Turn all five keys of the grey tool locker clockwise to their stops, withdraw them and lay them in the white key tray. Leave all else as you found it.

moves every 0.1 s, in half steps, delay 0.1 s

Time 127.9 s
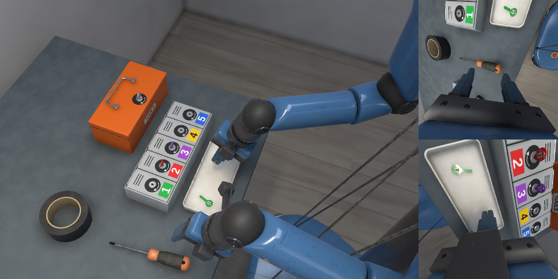C556 R513735391464593508416464541001e611674401 L496715327461591517585542468060e592672286

R501518499
R500508500
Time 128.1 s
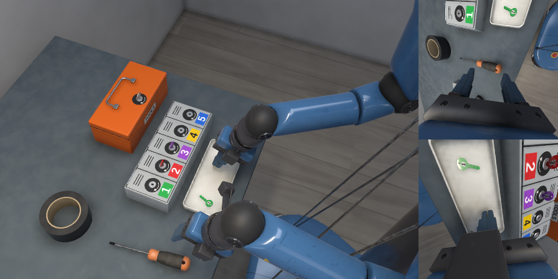C556 R513738391462592509414462533001e613674401 L496715327461591517585542468060e592672286

hold
hold
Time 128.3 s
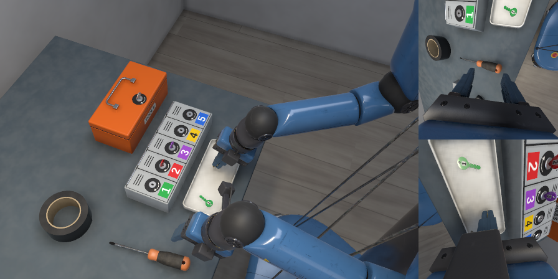C556 R513739391462592509414461533001e613674401 L496715327461591517585542468060e592672286

R500500500500500500519
hold
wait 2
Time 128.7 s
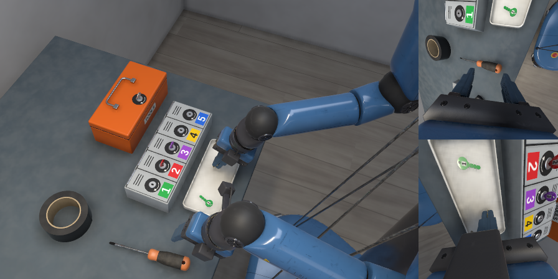C556 R513739391462592509414461533001e613674401 L496715327461591517585542468060e592672286

hold
hold
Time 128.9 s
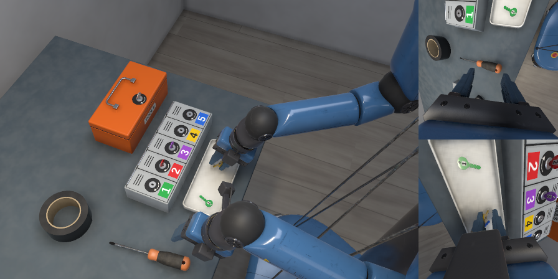C556 R513739391462592509414461533020e613674401 L496715327461591517585542468060e592672286

R500494500
R499466501498500493500
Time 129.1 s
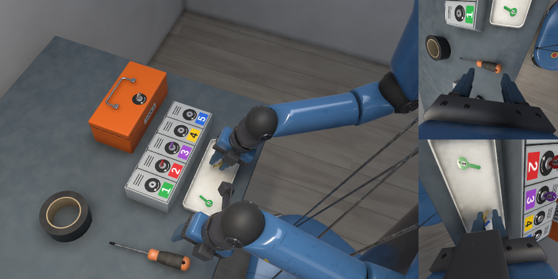C556 R513739391462592509414462533020e613674401 L496715327461591517585542468060e592672286

R493436502496500486500
R465420506493502478500
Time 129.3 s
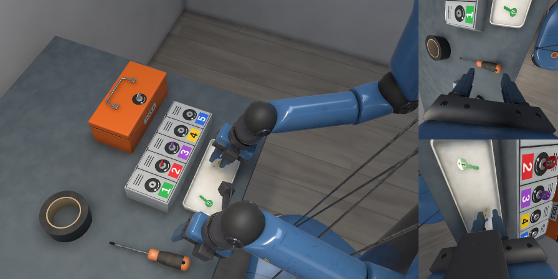C556 R513734391465593508413465534020e612674401 L496715327461591517585542468060e592672286

R431420513493502469500
R402438519493500466500
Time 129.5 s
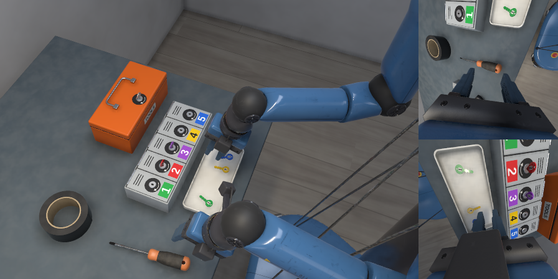C556 R508725392474596505410474535020e606674399 L497715327461590517585543468060e592672286

R389468521493500466500
R401500521494502471500
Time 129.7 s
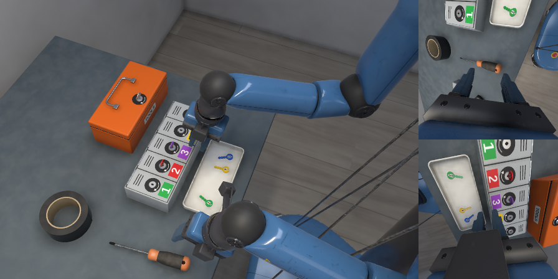C556 R497720394486599503408486536020e589674398 L496715327461590517585543468060e592672286

R424526518496502478500
R461542510497500489500
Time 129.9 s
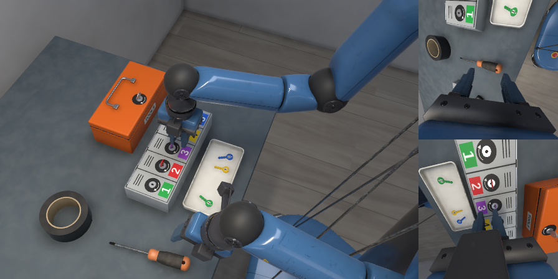C556 R486721396497600501407497537020e571670398 L496715327461591517585542468060e592672286

R490544502499500499480
R503530500
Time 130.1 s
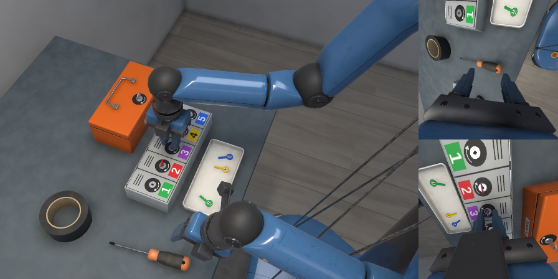C556 R483726397501600499407501537020e563666398 L496715327461591517585542468060e592672286

R501512499
hold
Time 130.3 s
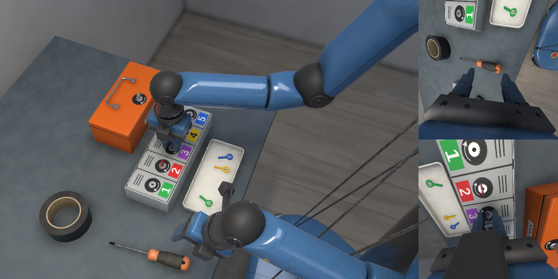C556 R483729397500600500407500537020e563666398 L496715327461590517585543468060e592672286

hold
hold
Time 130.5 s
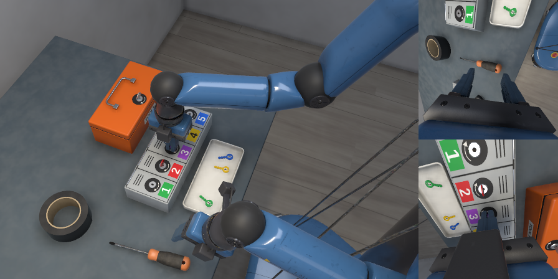C556 R483729397500600500407500537002e563666398 L496715327461590517585543468060e592672286

hold
R500500500500500500500
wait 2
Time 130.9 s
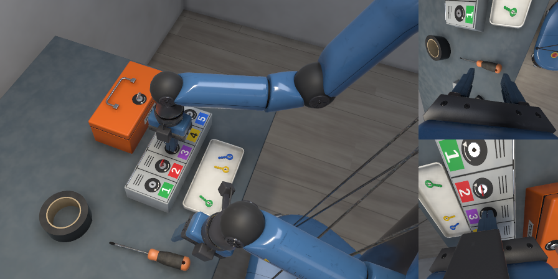C556 R483729397500600500407500537001e563666398 L496715327461591517585542468060e592672286

R500500500500536500500
R500500500500576500500
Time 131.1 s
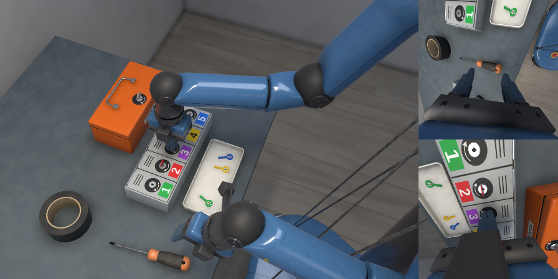C556 R483729397500600500408500540001e563666398 L496715327461591517585542468060e592672286

R500500500500596500500
R500500500500602500500
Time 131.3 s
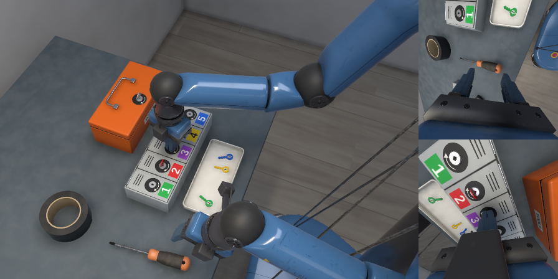C556 R483729397500600500427500568001e563666398 L496715327461591517585542468060e592672286

R500500500500606500500
R500500500500608500500
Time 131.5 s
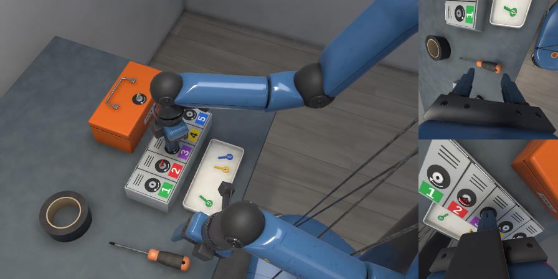C556 R483729397500600500458500591001e563666398 L496715327461591517585542468060e592672286

R500500500500604500500
R500500500500594500500
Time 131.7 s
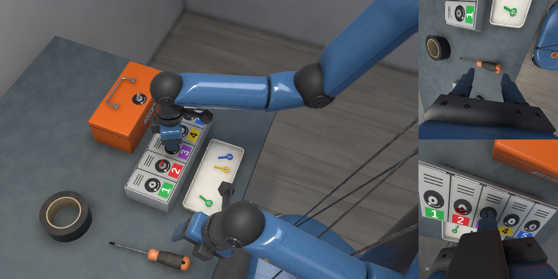C556 R483729397500600500498500600001e563666398 L496715327461591517585542468060e592672286

R500500500500572500500
R500498500500546500500
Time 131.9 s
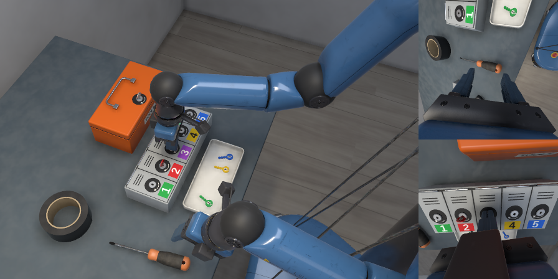C556 R483729397500600500530500595001e563666398 L496715327461591517585542468060e592672286

R500490500500518500500
R500476500500496500500
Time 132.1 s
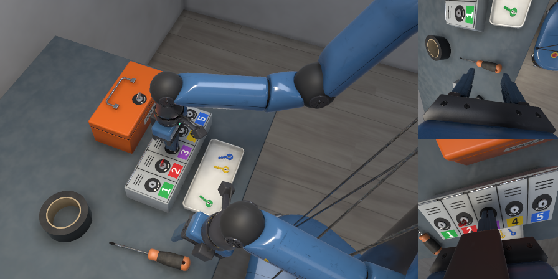C556 R483729397500600500542500591001e563666398 L496715327461591517585542468060e592672286

R500454500
R500444500
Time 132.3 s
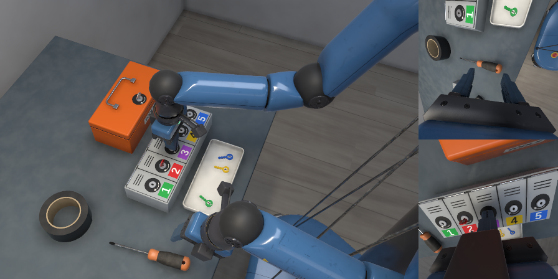C556 R483726397500600500540500591001e563667398 L496715327461591517585542468060e592672286

R501466501
R501490501
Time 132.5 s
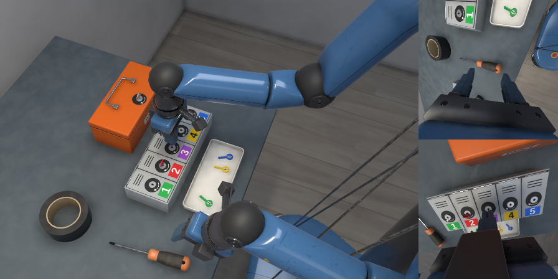C556 R483720397500600500540500592001e563666398 L496715327461590517585543468060e592672286

R500500500
hold
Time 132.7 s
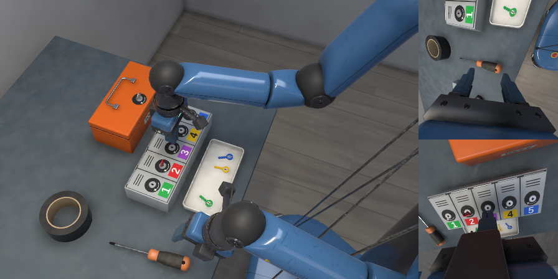C556 R483720397500600500540500592001e563666398 L496715327461590517585543468060e592672286

R504500498500494500500
R524498489502470507500
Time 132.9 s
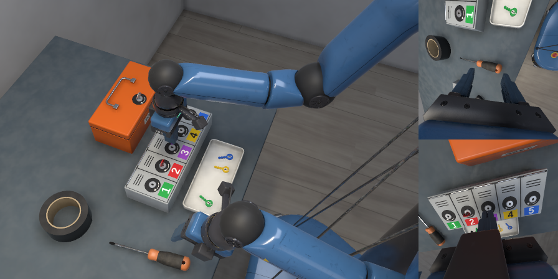C556 R483720397500600500540500592001e563666398 L496715327461591517585542468060e592672286

R548498476506442514500
R568500467511418518500
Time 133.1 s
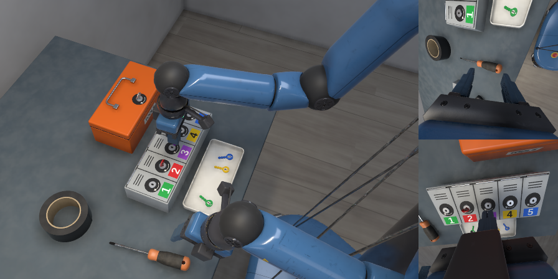C556 R486720395496600501525500597001e566668398 L496715327461591517585542468060e592672286

R577504462515404522500
R577518459519400520500
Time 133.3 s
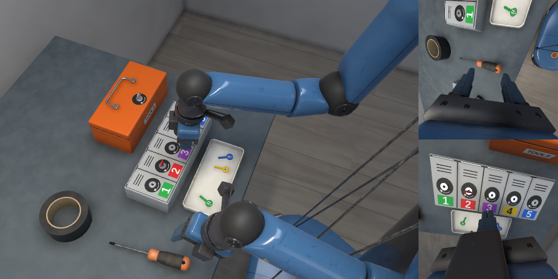C556 R494720391488599503492496600001e577671397 L496715327461591517585542468060e592672286

R570536464525402520500
R552554472529402518500
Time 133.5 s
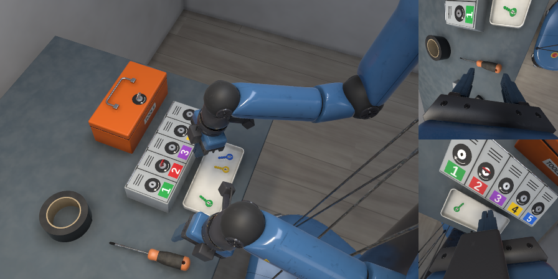C556 R503722387479598505456486589001e590674397 L496715327461591517585542468060e592672286

R537566480533406517500
R522562488529424513500
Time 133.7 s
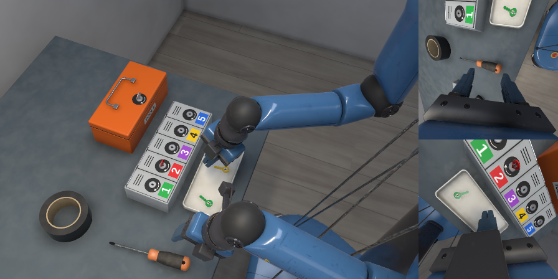C556 R508729384470595507429473565001e601675399 L496715327461591517585542468060e592672286

R511548494522446509500
R503532497512472505500
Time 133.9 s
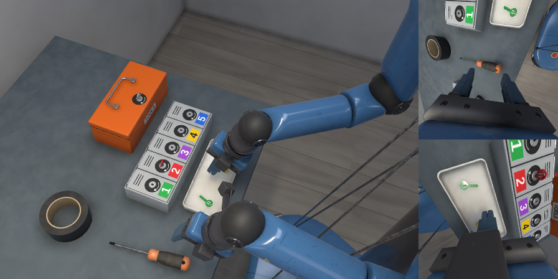C556 R510735383464593508416464541001e607674400 L496715327461591517585542468060e592672286

R500518500
R499508501
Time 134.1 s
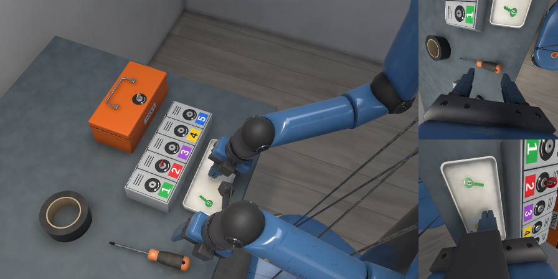C556 R510738383462592508414461533001e608674401 L496715327461591517585542468060e592672286

R500502500
hold
R500500500500500500500
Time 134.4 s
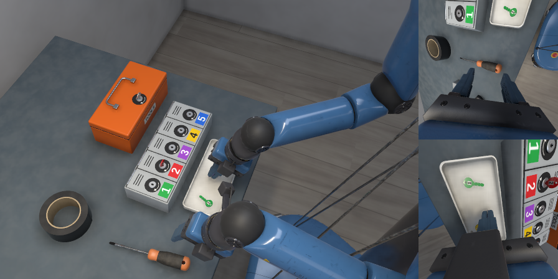C556 R510739383461592508414461533001e608674401 L496715327461591517585542468060e592672286

R500500500500500500519
hold
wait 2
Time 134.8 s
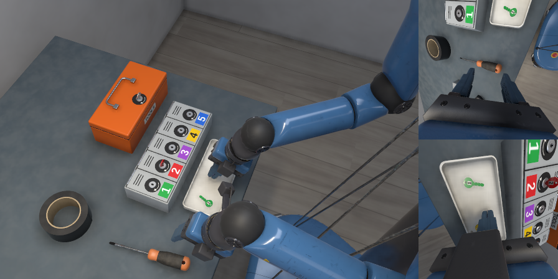C556 R510739383461592508414461533001e608674401 L496715327461591517585542468060e592672286

hold
R500500500
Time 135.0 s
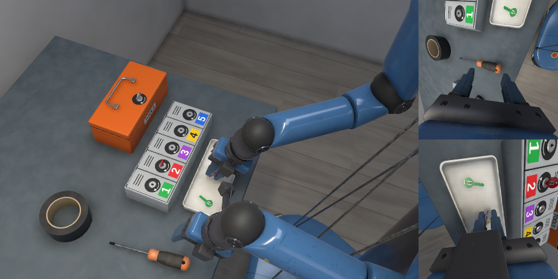C556 R510739383462592508414461534020e608674401 L496715327461591517585542468060e592672286

R500494500
R499466499498500493500
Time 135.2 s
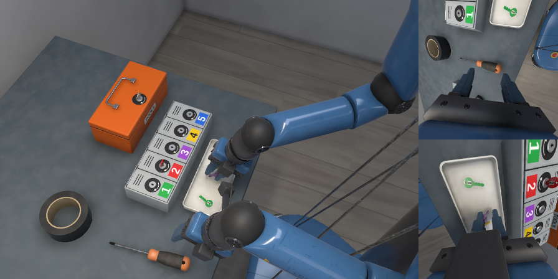C556 R510739383462592508414461534020e608674401 L496715327461591517585542468060e592672286

R490434499496500486500
R459418498495502476500
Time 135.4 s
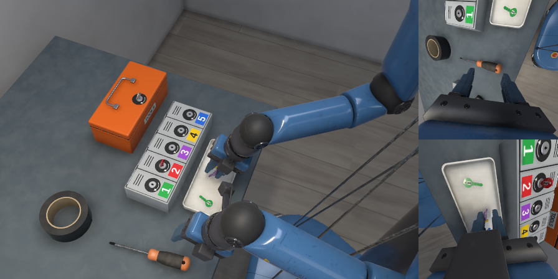C556 R510734383465593508413464534020e608674401 L496715327461591517585542468060e592672286

R425420500493502469500
R395440500493502466500
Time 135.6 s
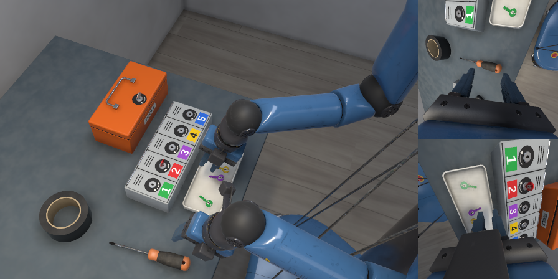C556 R504725383474596506410473535020e601675399 L497715327461590517585543468060e592672286

R383468502493500466500
R394500501494500471500
